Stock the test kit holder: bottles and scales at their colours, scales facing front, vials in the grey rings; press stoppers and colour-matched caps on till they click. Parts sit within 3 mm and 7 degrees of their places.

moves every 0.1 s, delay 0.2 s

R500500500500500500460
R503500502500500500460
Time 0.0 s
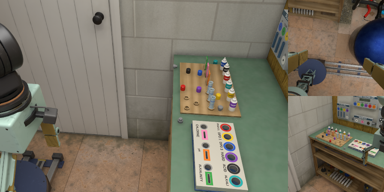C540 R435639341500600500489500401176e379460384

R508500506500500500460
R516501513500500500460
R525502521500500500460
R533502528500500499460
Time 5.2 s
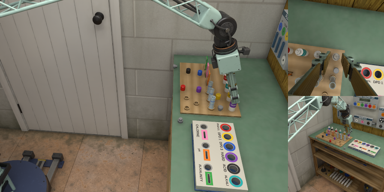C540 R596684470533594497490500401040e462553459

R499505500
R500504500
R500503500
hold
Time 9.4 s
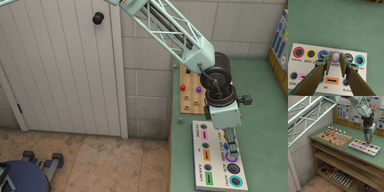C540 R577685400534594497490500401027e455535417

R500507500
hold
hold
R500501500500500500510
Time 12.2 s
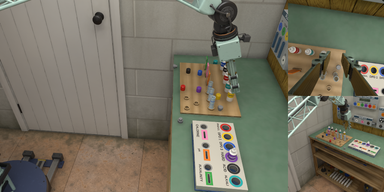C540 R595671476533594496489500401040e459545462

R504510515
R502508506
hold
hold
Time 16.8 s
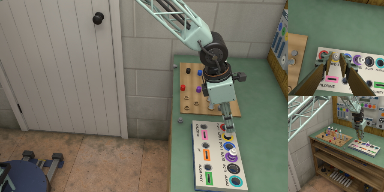C540 R580681425534594497490500401027e455532432

hold
R500501500
R500504500
R500507500
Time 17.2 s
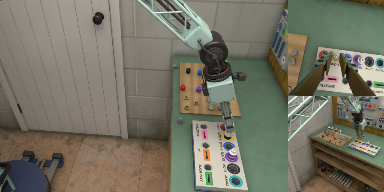C540 R580681425534594496490500401027e455532433

R500508500
R500509500
R500509500
R500510500
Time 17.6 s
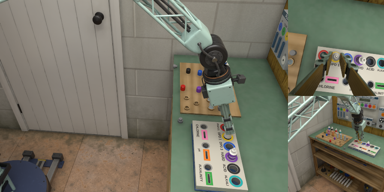C540 R580684425534594496490500401027e456534433

R500510500
R500508500
R500506500
hold
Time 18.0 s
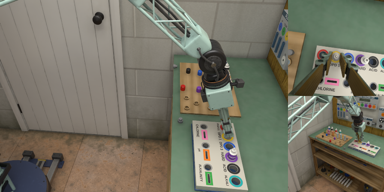C540 R580688425534594496490500401027e457536433

R500502500
hold
hold
R500500500500500500510
R500500500500500500507
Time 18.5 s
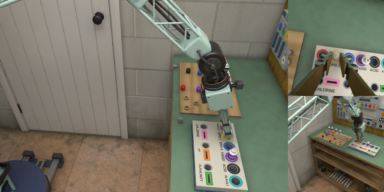C540 R580689425534594496490500401027e458538433

hold
hold
R500499500
R500494500
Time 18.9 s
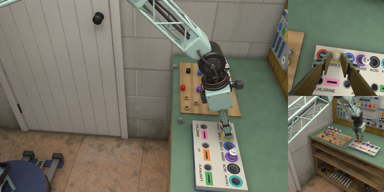C540 R580689425534594496490500401034e458537433

R500487501
R501476503
R502467507
R504463517
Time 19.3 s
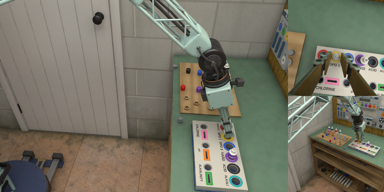C540 R580686425534594496490500401034e457536433

R507466527500500500500
R510476538
R512485546500500499506
R514495550500500498500
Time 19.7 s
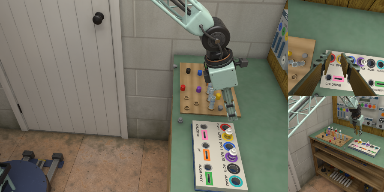C540 R582670434535594496490500401034e454527437

R513499551500500498500
R513501552500500497500
R513500551500500497500
R513499551500500497500
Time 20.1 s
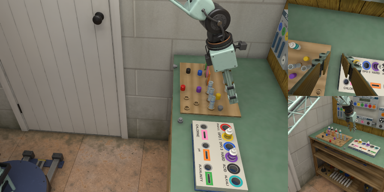C540 R587668456536593496490500401040e454530450

R513501551500500497500
R514503552500500497500
R514503551500499497500
R513507549500499497500
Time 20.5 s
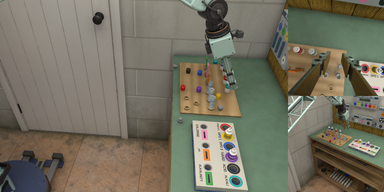C540 R593668479539592495489499401040e456536464

R512510544
R509513533
R506514522501500498500
R503512511
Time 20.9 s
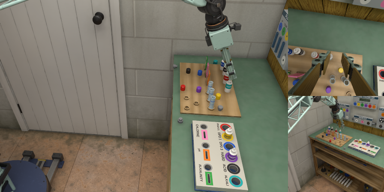C540 R598671499541591495489499401040e457548476

R501509504
hold
hold
hold
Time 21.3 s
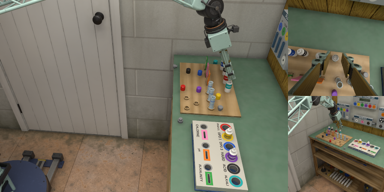C540 R599676503542591495489500401040e458554480

hold
R500504500
R500509500
R501517500
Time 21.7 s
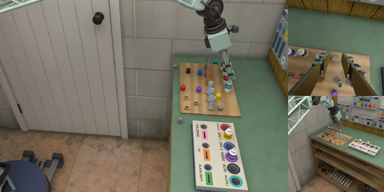C540 R599676503542590496489500401040e458554480

R501521500
R500521500
R499517500
R500511500
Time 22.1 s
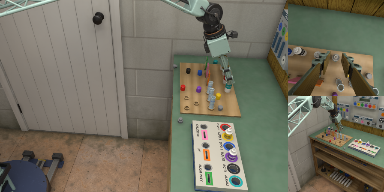C540 R600684503542591495489500401040e459559480

R500508500
R500505500
R499503500
hold
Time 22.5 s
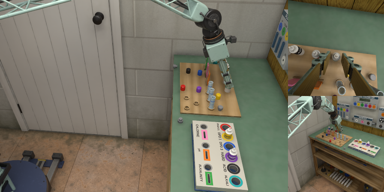C540 R599688503542591495489500401040e460562480

hold
hold
R500500500500500500484
hold
hold
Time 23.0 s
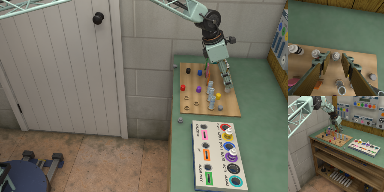C540 R599689503542590496489500401040e460562481

hold
hold
hold
R500496500
R500491500
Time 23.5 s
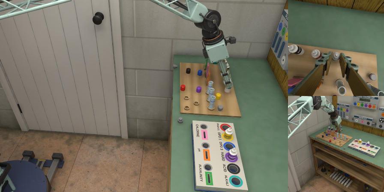C540 R599689503542590496489500401027e460562480

R500480497
R499470493
R496463483
R493465471
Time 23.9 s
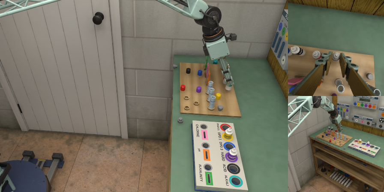C540 R599683503543590495489500401027e459559480

R492472460
R491480453
R490488448
R489495447
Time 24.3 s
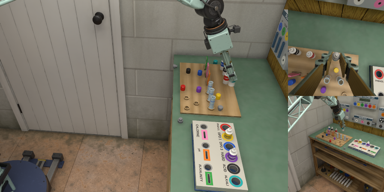C540 R597669489544590496490500401027e456543473

R489498446
R489500447
R489501447
R489500447
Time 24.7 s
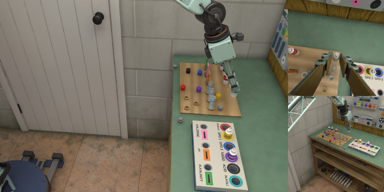C540 R592667465543590496490501401027e454531459

R489499446
R489500447
R490500447
R489499447
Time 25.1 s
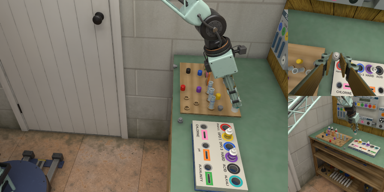C540 R587667442543590496490501401027e453526445

R489500446
R489500447
R489500447
R489500447
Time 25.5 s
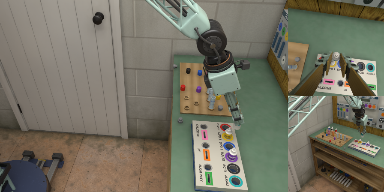C540 R583667418543590496490501401027e451522431

R489502447
R489505447
R490511449
R491518453
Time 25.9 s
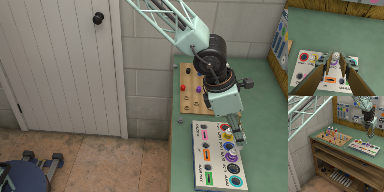C540 R578668395542590496490501401027e449521417

R493524464
R495524478
R498519490
R499513496498501500500
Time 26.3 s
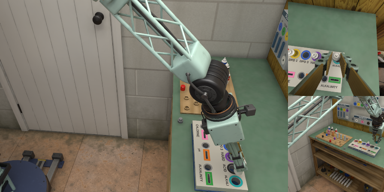C540 R574676377542591497490501401027e448526404

R499507499
hold
R500500500
hold
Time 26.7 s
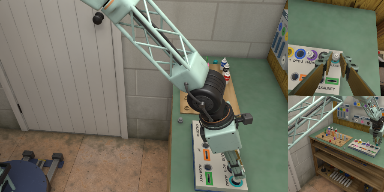C540 R574681375542590495489500401027e450530402

hold
R500501500
R500504500
R500507500
R500507500
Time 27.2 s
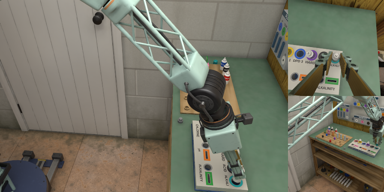C540 R574681375542590495489500401027e450530403

R500508500
R500510500
R500512500
R500511500
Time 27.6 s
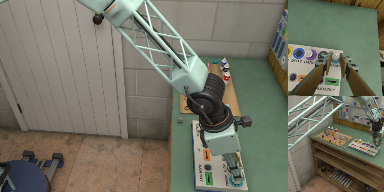C540 R574684375542591495489500401027e451532402

R500508500500500499500
R500505500
R500502500
hold
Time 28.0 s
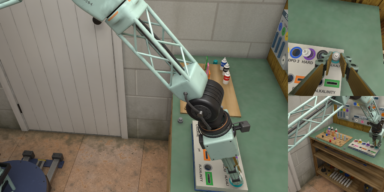C540 R574689375542590495489500401027e452535402

hold
R500501500500500500510
R500501500500500500507
hold
hold
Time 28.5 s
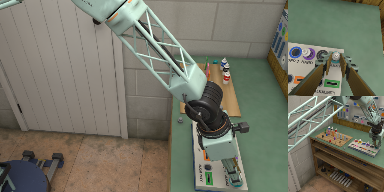C540 R574690375543590495489500401027e452535402

R500498500
R500493500
R500487501
R501475504
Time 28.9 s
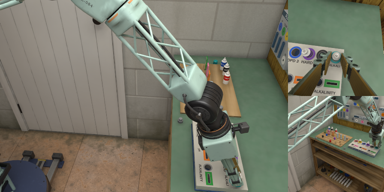C540 R574690375543590495489500401034e452535402

R502466510
R503465521
R506470532
R509481543500499501500
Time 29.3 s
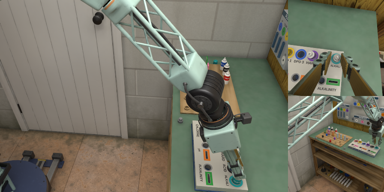C540 R574679377543590495489500401034e450528404

R510490550500498501500
R511498554500497501500
R511499554500497500506
R510499553501497500500
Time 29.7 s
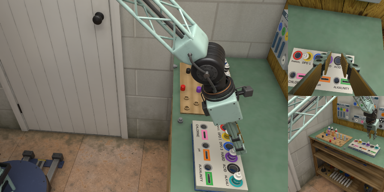C540 R578670395543590496490500400034e449522415

R510501553501496500500
R511501554501496500500
R511500554501496499500
R510500553500496499500
